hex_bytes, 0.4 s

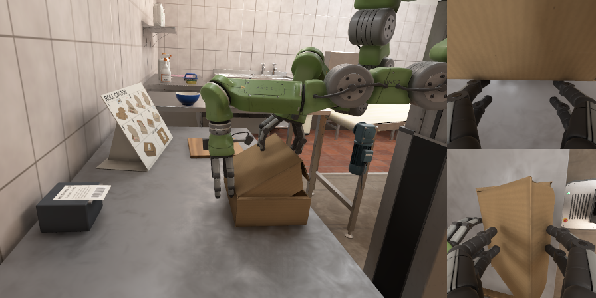R 174 267 804, -23 97 -2, 97 24 10, 82, tips 18 -48 147, 18 50 147, -18 50 147, -18 -48 147. L 15 354 735, 8 100 1, 10 0 -99, 106, tips 18 61 147, 18 -61 147, -18 -61 147, -18 60 147. Base. Camera 404, 2 33 95, 100 -5 0

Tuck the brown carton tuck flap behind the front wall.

7FF7C693773B7EC8056168008008008007E77FF8007F27F98008008007FC80280280080080028C8008008008008017EF800800800800800800800800800
